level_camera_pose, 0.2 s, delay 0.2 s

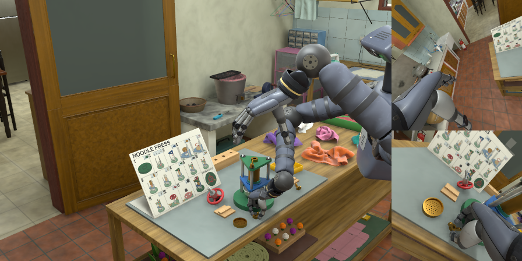R 214 952 1442, -3 100 3, -69 -4 73, 9, tips 15 31 123, 15 67 126, 7 43 68, -9 40 61, -21 39 55. L 149 399 930, 0 100 0, 97 0 -26, 96, tips 15 12 123, 21 -106 124, 4 -106 125, -13 -107 122, -28 -104 102. Base. Camera 978, -1 37 93, 100 3 0
R554738610497600503431496573009t500500500i500500500m500500500r500500500l500500500 L537600483500600500597500474096t500500500i500500500m500500500r500500500l500500500 B500500500

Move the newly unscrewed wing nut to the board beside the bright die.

R554735610497600503431496573020t500489502m500499504r499501505l500500503
